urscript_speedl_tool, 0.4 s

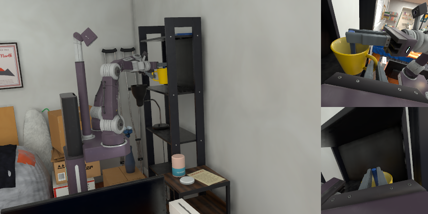R 16 87 2025, 73 2 68, 68 0 -73, 18. L -59 162 2010, 46 44 -77, -87 4 -49, 10. Camera 1455, -1 18 98, 100 6 0

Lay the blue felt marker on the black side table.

speedl(in_tool([0.081, 0.000, -0.001, 0.00, 0.00, 0.00]), a=5) # right
rq_move(255) # right
speedl(in_tool([0.000, 0.000, 0.000, 0.00, 0.00, 0.00]), a=5) # left
rq_move(255) # left
